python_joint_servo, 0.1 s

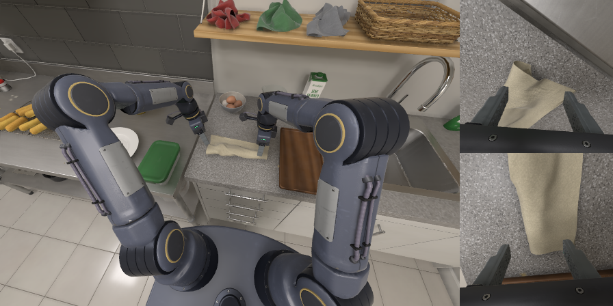R joints -38 47 -21 81 -4 61 114, 509 -27 77, 0 -1 -100, 100 -1 0, 69. L joints 13 31 12 89 -13 59 -57, 514 225 83, 3 -25 -97, 87 48 -9, 73. Torso joints 542. Base. Head 11 54. Camera 45 16 637, 58 12 -81, 20 -98 0
right.servo_j([-0.659, 0.824, -0.369, 1.417, -0.069, 1.072, 1.996])
right.gripper.move(0.069)
left.servo_j([0.221, 0.546, 0.205, 1.547, -0.232, 1.030, -0.996])
left.gripper.move(0.073)
torso.move(0.542)
base.move(0.000, 0.000, 0.000)
head.move(0.199, 0.937)

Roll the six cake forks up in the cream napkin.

right.servo_j([-0.666, 0.824, -0.368, 1.424, -0.067, 1.068, 2.004])
left.servo_j([0.260, 0.544, 0.253, 1.572, -0.234, 1.018, -1.151])
